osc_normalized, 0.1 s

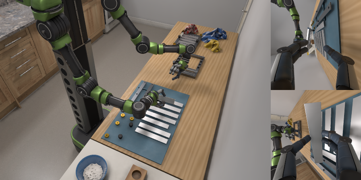R 591 60 989, 21 78 -59, 18 -62 -76, 27, tips 0 -21 145, 12 22 146, -12 22 147. L 525 321 968, -12 -96 -25, 21 22 -95, 42, tips 0 30 145, 12 -29 147, -12 -29 147. Base. Camera 956 -752 1904, -42 59 -69, 82 58 0

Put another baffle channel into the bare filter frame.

[-0.023, 0.121, 0.028, 0.110, -0.028, -0.008, 0.81, 0.000, 0.000, 0.000, 0.000, 0.000, 0.000, 0.000, 0.000, 0.000, 0.014, -0.118, 0.024, -0.147, -0.017, -0.041, 0.34, 0.000, 0.000, 0.000, 0.000, 0.000, 0.000, 0.000, 0.000, 0.000, 0.000, 0.000, 0.000]
